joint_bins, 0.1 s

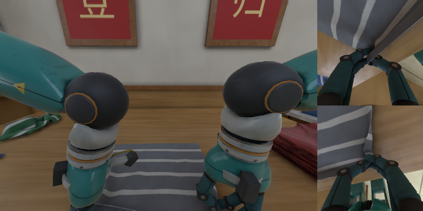R joints 76 52 -84 121 -107 76 10, 336 -122 828, 0 1 -100, -23 -97 -1, 0, tips 0 -7 144, 12 -3 143, -12 6 147. L joints 86 42 -96 116 -103 86 -56, 334 148 827, 0 31 -95, -86 -48 -15, 0, tips 0 3 144, 12 -5 148, -12 -3 146. Torso joints 486. Base. Head 0 18. Camera 202 0 1087, 95 0 -31, 0 -100 0

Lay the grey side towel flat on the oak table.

128 128 128 127 129 128 127 54 128 123 128 128 133 128 128 133 128 128 128 128 128 129 128 127 52 128 137 130 128 120 129 128 121 129 128 128 128 128 128 128
